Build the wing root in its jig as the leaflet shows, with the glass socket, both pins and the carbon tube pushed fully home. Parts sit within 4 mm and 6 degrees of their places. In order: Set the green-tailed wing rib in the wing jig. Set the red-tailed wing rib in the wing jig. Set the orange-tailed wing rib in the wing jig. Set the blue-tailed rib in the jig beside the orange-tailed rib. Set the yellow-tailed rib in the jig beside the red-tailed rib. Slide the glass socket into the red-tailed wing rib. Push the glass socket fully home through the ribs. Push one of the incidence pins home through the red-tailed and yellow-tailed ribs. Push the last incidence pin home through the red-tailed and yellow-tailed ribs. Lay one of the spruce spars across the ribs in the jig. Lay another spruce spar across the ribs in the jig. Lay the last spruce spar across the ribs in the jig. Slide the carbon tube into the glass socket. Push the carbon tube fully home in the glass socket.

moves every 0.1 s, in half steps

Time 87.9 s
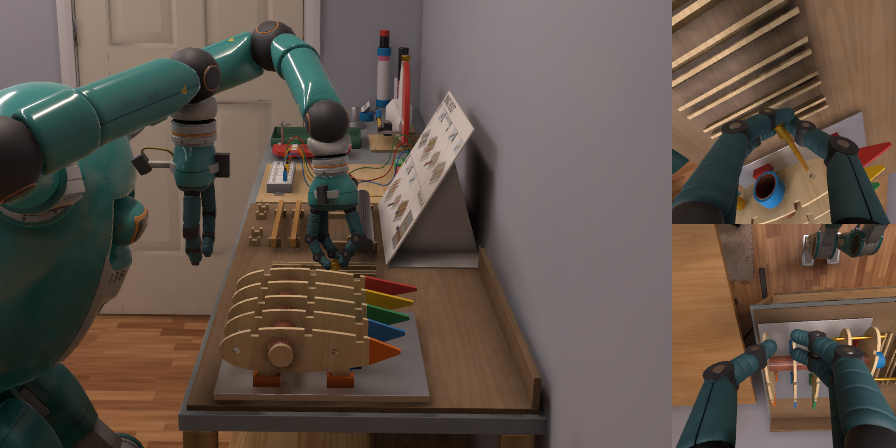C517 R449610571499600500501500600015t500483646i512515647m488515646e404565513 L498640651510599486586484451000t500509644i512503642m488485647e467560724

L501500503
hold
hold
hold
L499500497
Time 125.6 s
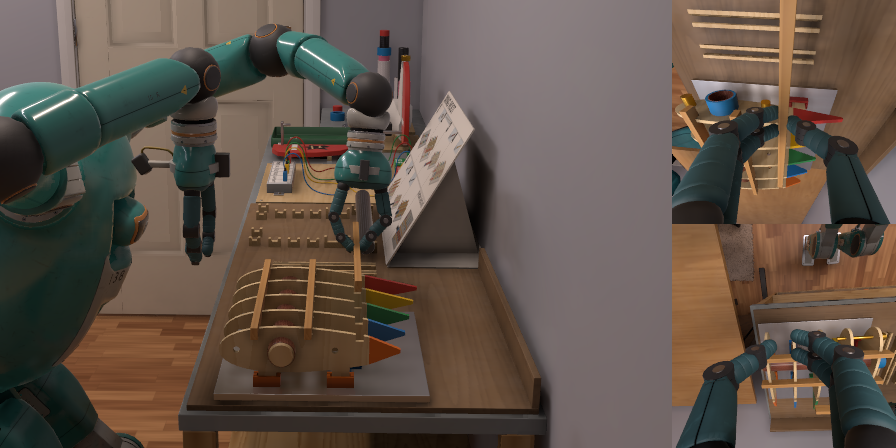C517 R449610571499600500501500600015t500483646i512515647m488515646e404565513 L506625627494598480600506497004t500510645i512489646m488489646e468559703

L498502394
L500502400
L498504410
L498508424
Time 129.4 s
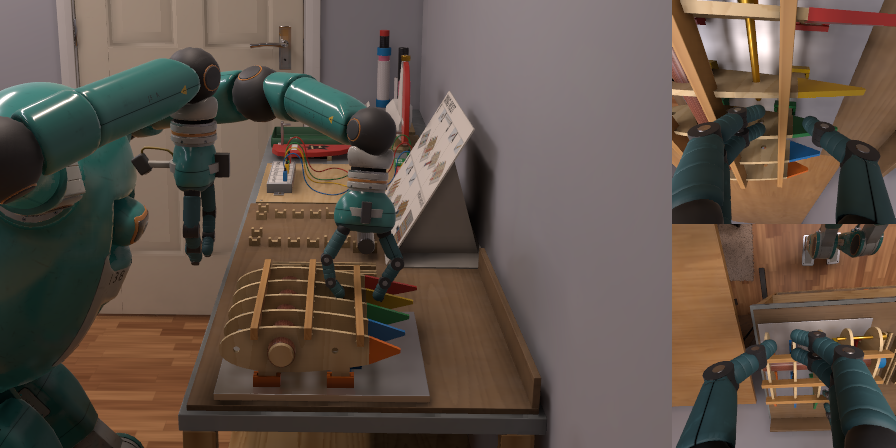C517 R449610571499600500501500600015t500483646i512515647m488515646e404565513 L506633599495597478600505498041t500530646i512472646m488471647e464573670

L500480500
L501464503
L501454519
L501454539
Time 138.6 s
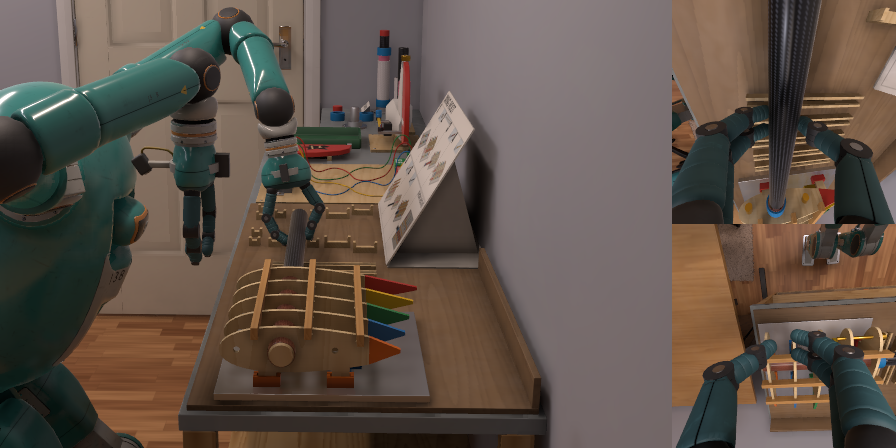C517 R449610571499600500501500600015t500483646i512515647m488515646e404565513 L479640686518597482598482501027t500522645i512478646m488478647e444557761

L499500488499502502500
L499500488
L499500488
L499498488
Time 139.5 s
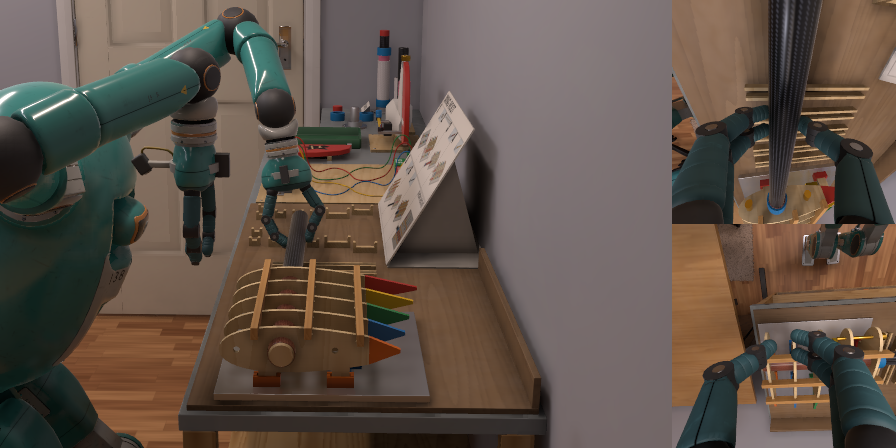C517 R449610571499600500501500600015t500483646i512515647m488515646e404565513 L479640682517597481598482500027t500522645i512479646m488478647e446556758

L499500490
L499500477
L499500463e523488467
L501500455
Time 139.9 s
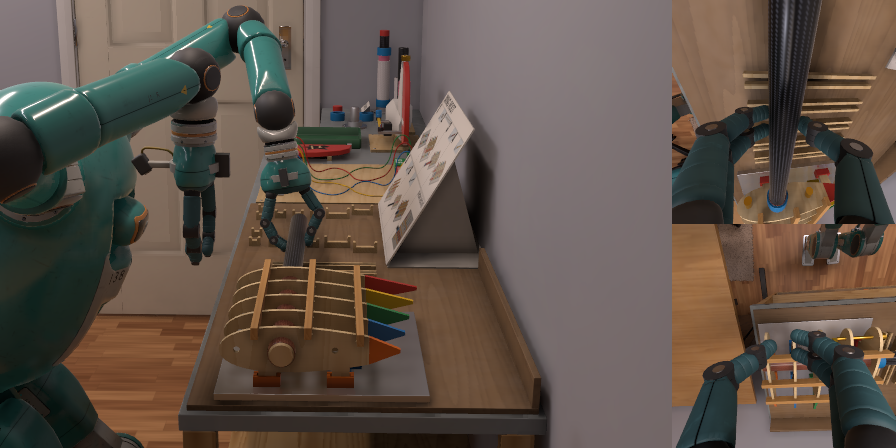C517 R449610571499600500501500600015t500483646i512515647m488515646e404565513 L479640676517597481598482500027t500522645i512479646m488478647e449555754

L501498448
L499498443
L498500440
L497500442
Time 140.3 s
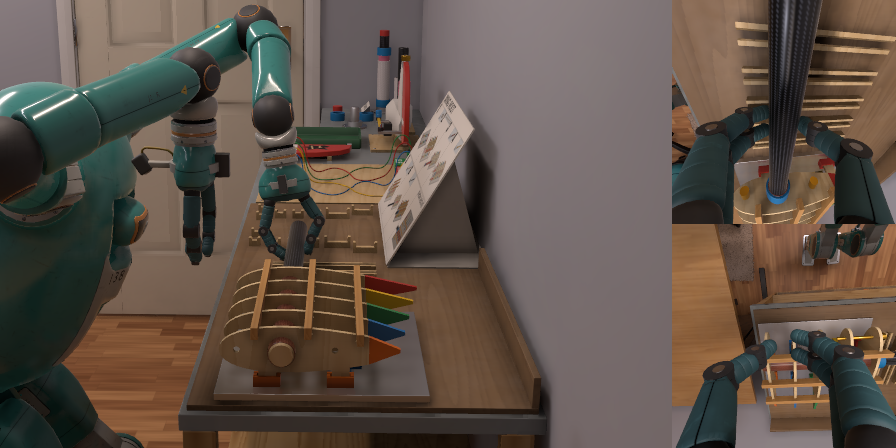C517 R449610571499600500501500600015t500483646i512515647m488515646e404565513 L479640664517597482598483500027t500522645i512479646m488478647e456554743

L499498443e523488442
L500498441e521490441
L500500441
L499500443498500499500
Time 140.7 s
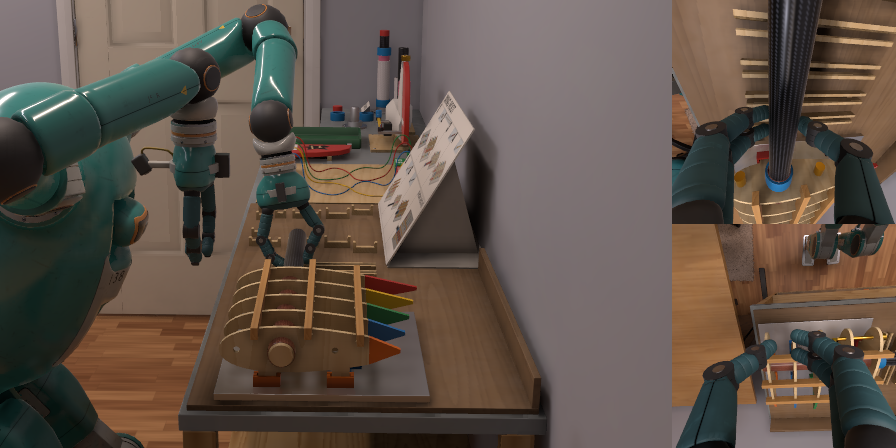C517 R449610571499600500501500600015t500483646i512515647m488515646e404565513 L479640651517597482598482500027t500522645i512479646m488478647e462553730

L499498443
L497498442
L499500447
L500500454
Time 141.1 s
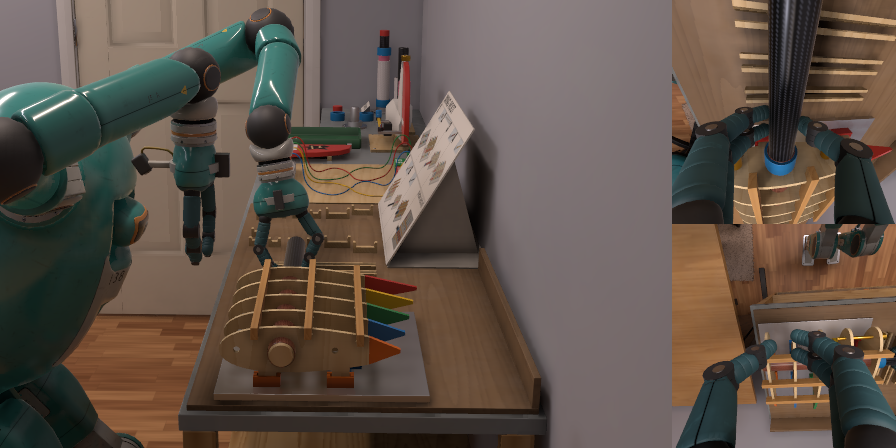C517 R449610571499600500501500600015t500483646i512515647m488515646e404565513 L479640640518597481598482500027t500522645i512479646m488478647e465553719

L500498466
L500498479
L499500488
hold
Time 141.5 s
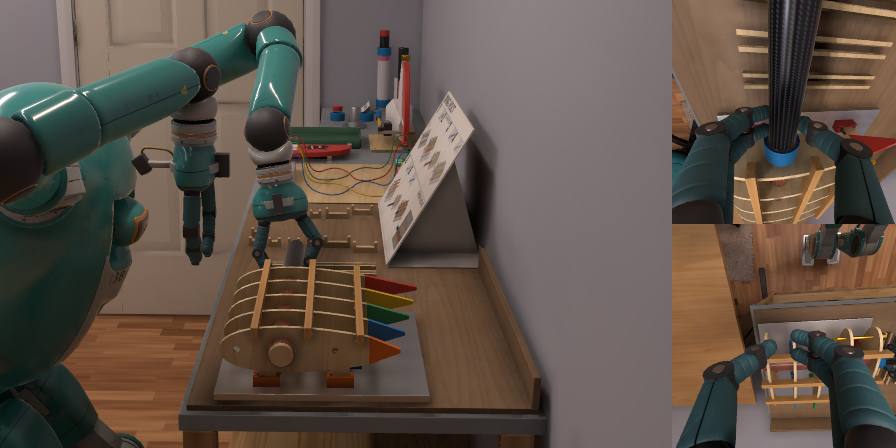C517 R449610571499600500501500600015t500483646i512515647m488515646e404565513 L479640635518597481598482500027t500522645i512479646m488478647e466554714

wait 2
Lt500489496i500509497m500510497
Lt500501500i500501500m500501500
Lt500501500i500499500m500499500
Lt500502500i500497500m500497500
Lt500503500i500496500m500496500
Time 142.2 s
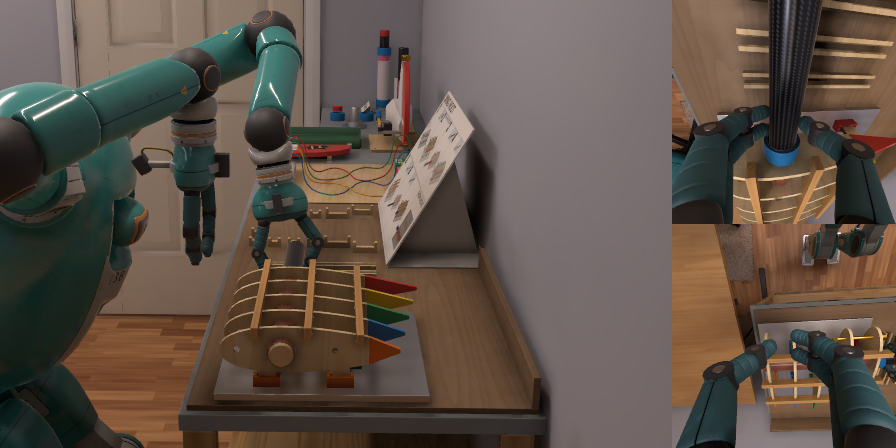C517 R449610571499600500501500600015t500483646i512515647m488515646e404565513 L479640635518597481598482500031t500525645i512477646m488476647e466554714

Lt500506500i500493500m500493500
Lt500506500
hold
hold
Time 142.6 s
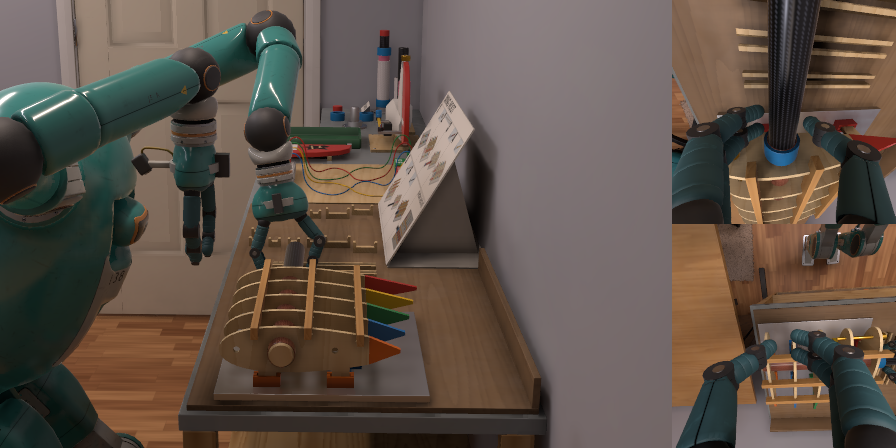C517 R449610571499600500501500600015t500483646i512515647m488515646e404565513 L479640635518597481598482500044t500531645i512470646m488469647e466554714

hold
L501500512
L501500532e493492526
L502500556
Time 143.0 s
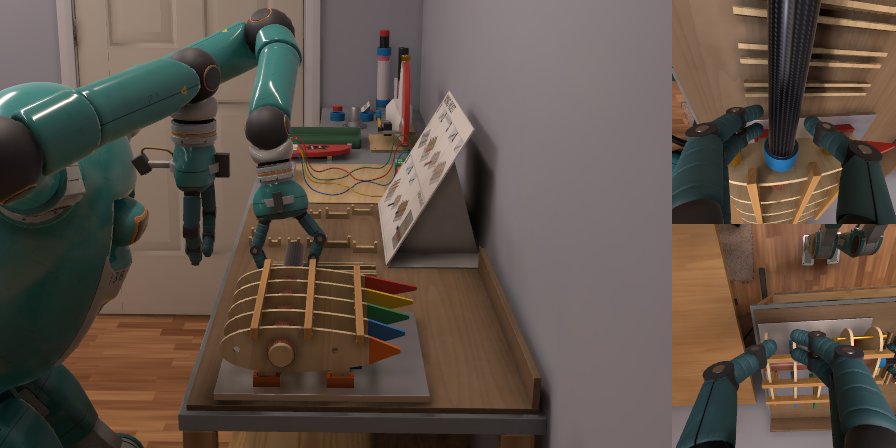C517 R449610571499600500501500600015t500483646i512515647m488515646e404565513 L479640640518597481598482500045t500531645i512470646m488469647e465553716

L502500576
L502502590
L502500597e468500592
L501500598e461500588
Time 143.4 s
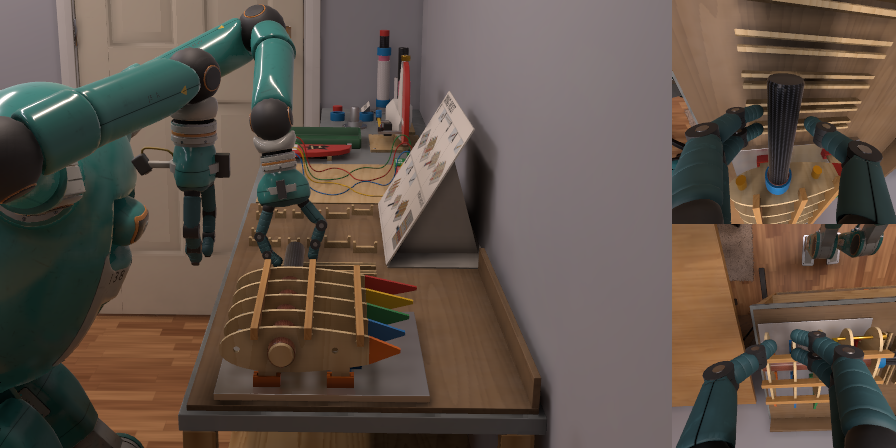C517 R449610571499600500501500600015t500483646i512515647m488515646e404565513 L479640656518596481598482500045t500531645i512470646m488469647e460553734

L500500596
L504500584503500499500
L510500565506498501500
L519494540509498500500
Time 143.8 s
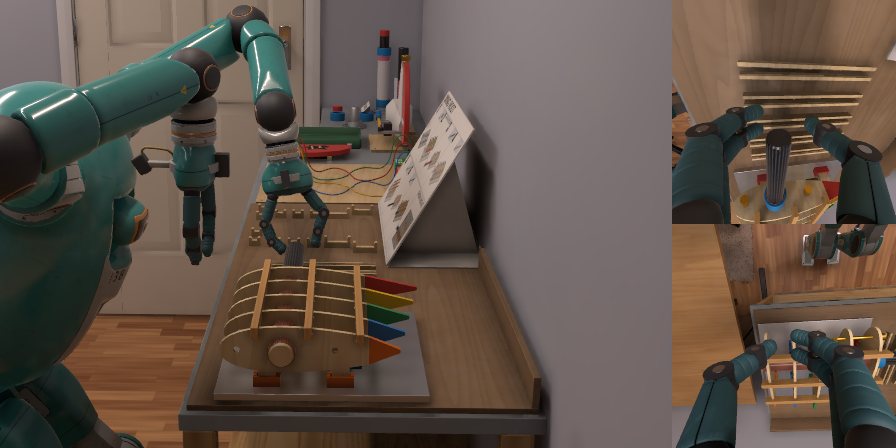C517 R449610571499600500501500600015t500483646i512515647m488515646e404565513 L480640676518597483598482500045t500531645i512470646m488469647e452555751

L532490513513498500500
L532490495513498500500
L520494484
L510498478503500499500e513492471
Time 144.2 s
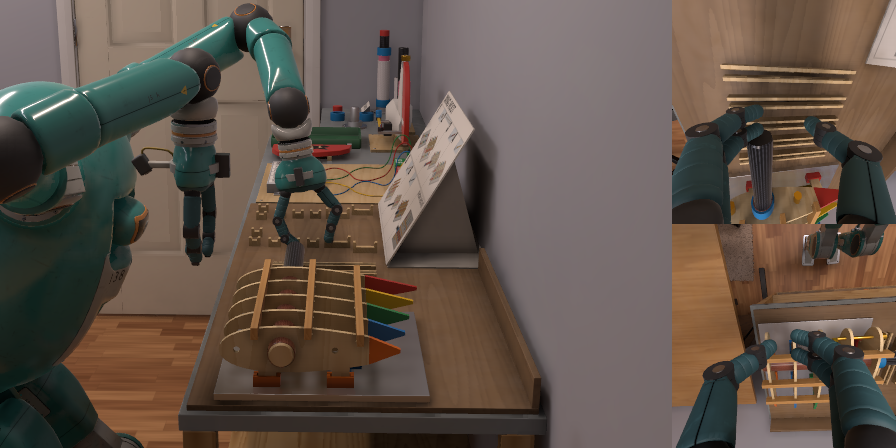C517 R449610571499600500501500600015t500483646i512515647m488515646e404565513 L486638675518598490598482500045t500531645i512470646m488469647e454554746

L504500472e513488468
L500500466e515494467
L500498459e517496464
L499500456
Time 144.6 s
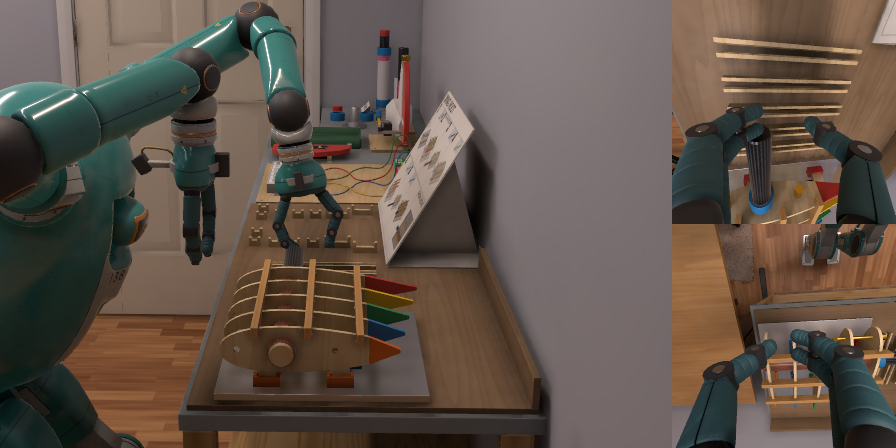C517 R449610571499600500501500600015t500483646i512515647m488515646e404565513 L486638667518598490598482500045t500531645i512470646m488469647e457552739

L500500454
L501500457
L501500457
L499500463
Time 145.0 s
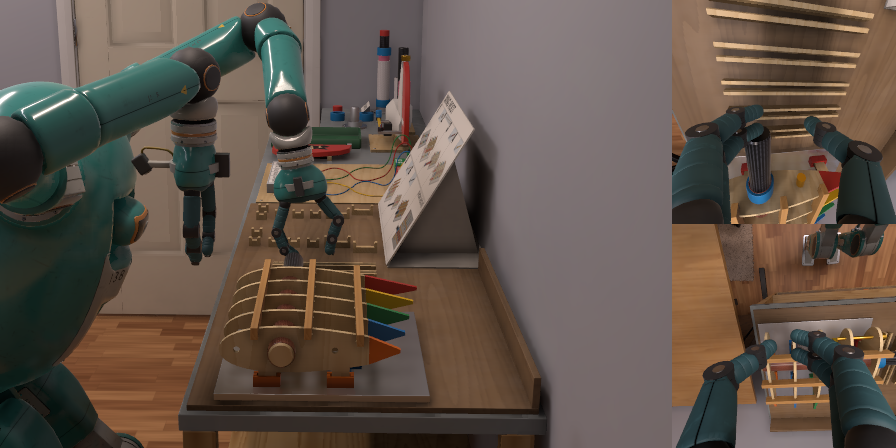C517 R449610571499600500501500600015t500483646i512515647m488515646e404565513 L486638657518598490598482500045t500531645i512470646m488469647e461552730

L497500476
L499500486
L499500488
L500500491
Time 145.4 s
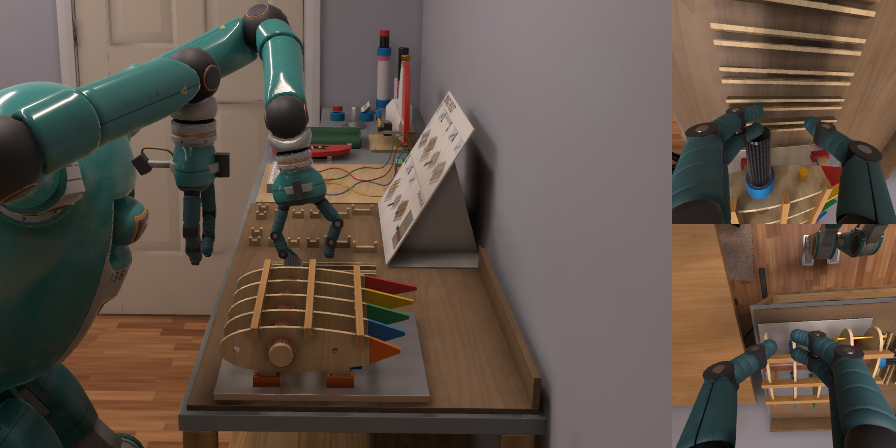C517 R449610571499600500501500600015t500483646i512515647m488515646e404565513 L486638654518598490598482500045t500531645i512470646m488469647e463552726

hold
hold
hold
L501500498
L500500496
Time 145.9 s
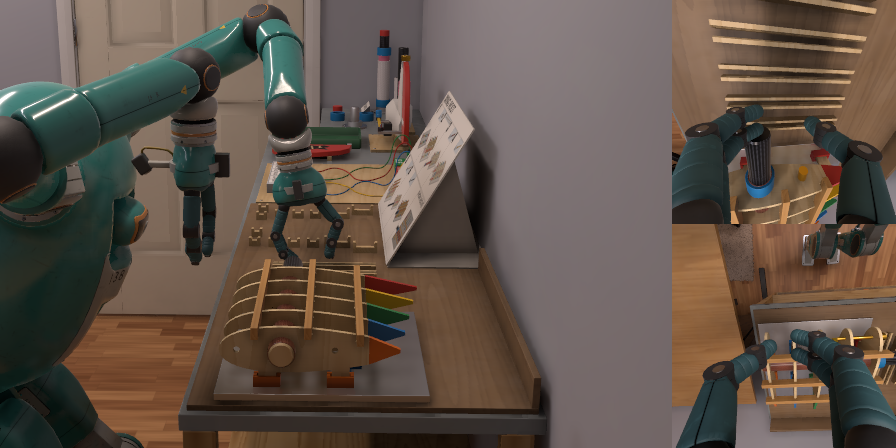C517 R449610571499600500501500600015t500483646i512515647m488515646e404565513 L486638653518598490598482500045t500531645i512470646m488469647e463552726

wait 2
Lm500501499
hold
L501500503t500505500i500496500m500496499
L500494521t500511500i500489500m500488500
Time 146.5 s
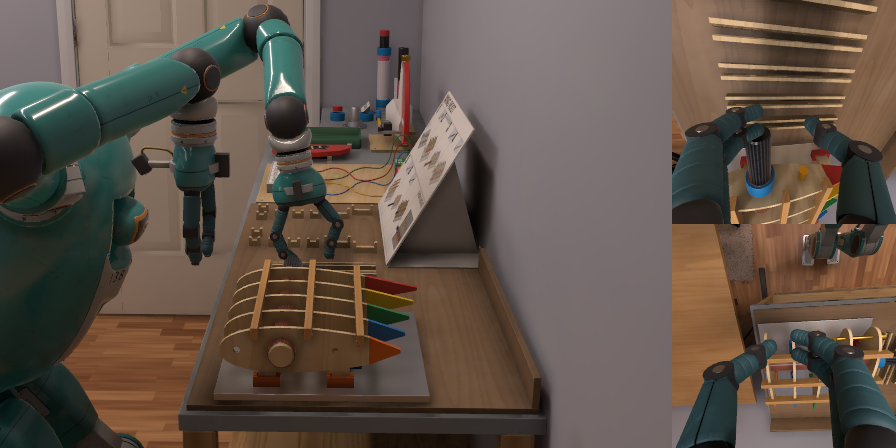C517 R449610571499600500501500600015t500483646i512515647m488515646e404565513 L486638653518598490598482500046t500532645i512469646m488469646e463552726

L498486538
L490464540m500493500e473478542
L481442535m500498500e465468540
L475430530e462466541
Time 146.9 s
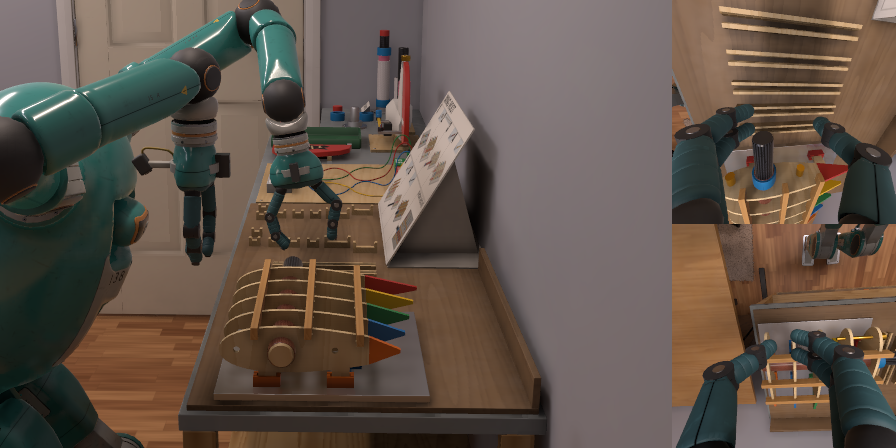C517 R449610572499600500501500600015t500483646i512515647m488515646e404565513 L485632660518598490598482500065t500542645i512460646m488459646e457548735

L475428525
L481442519
L486460513
L493478505
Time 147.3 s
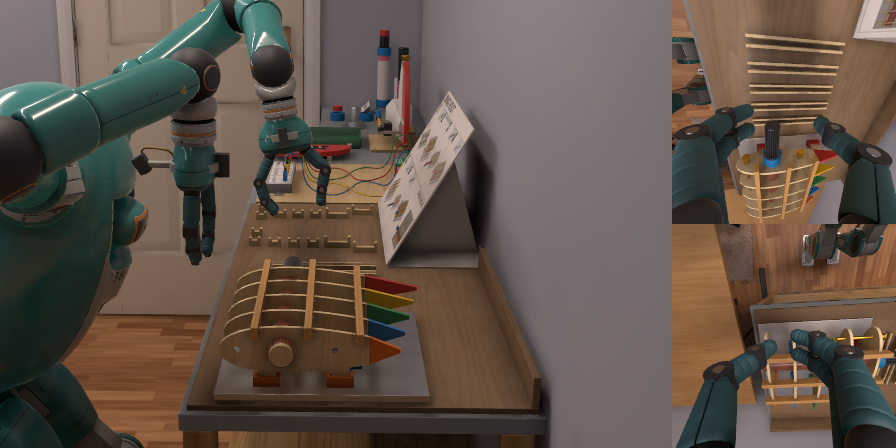C517 R449610571499600500501500600015t500483646i512515647m488515646e404565513 L480619665518598490598482500066t500542645i512459646m488459646e451543741

hold
L500500500
hold
hold
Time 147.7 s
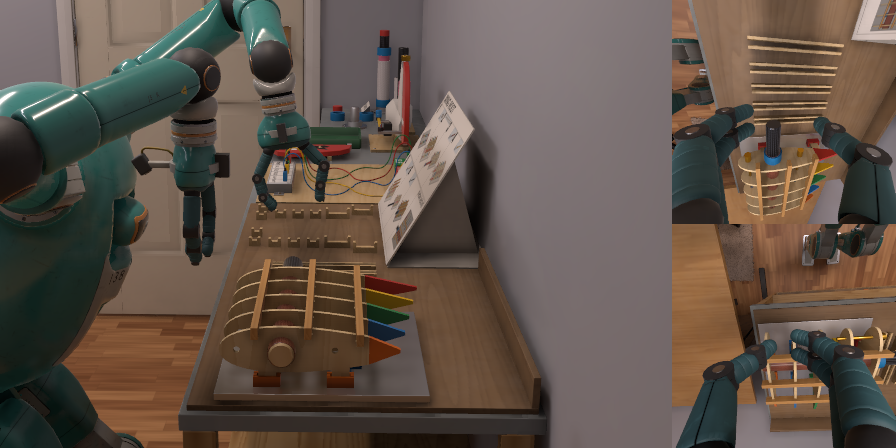C517 R449610571499600500501500600015t500483646i512515647m488515646e404565513 L479617666518598490598482500066t500542645i512459646m488459646e451543741

hold
hold
hold
hold
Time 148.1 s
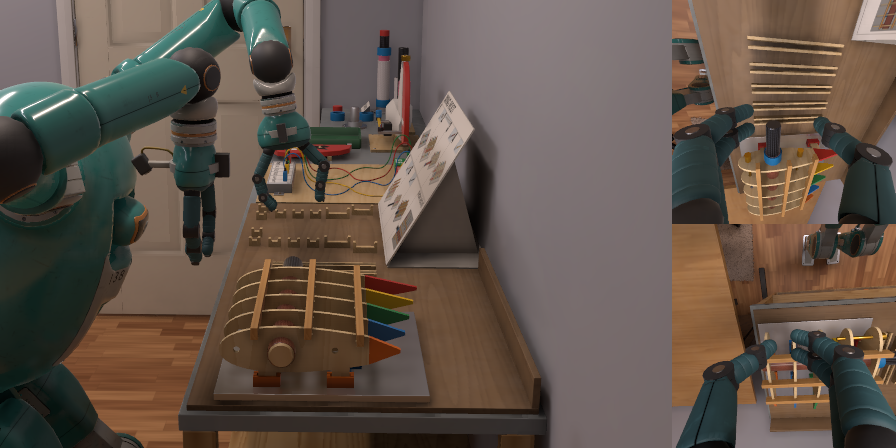C517 R449610571499600500501500600015t500483646i512515647m488515646e404565513 L479617666518598490598482500066t500542645i512459646m488459646e451543741

done
